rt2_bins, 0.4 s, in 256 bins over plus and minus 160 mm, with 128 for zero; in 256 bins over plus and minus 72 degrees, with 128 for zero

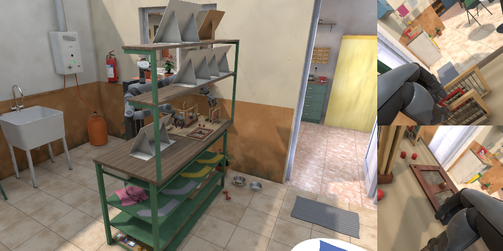R 590 -123 995, 0 -1 -100, 84 55 0, 37, tips 17 20 124, 26 73 125, 6 73 125, -13 40 67. L 688 375 1088, 7 0 -100, -100 -5 -7, 17, tips 16 -30 123, 25 -63 125, 6 -63 125, -13 -40 67. Base. Camera 1816 -1952 1857, -49 80 -36, 85 52 0

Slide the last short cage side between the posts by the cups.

0 128 128 128 128 128 128 158 128 128 128 128 128 128 128 128 128 128 128 128 128 129 110 128 128 128 225 128 126 128 127 132 128 128 131 128 128 128 128 128 128 128
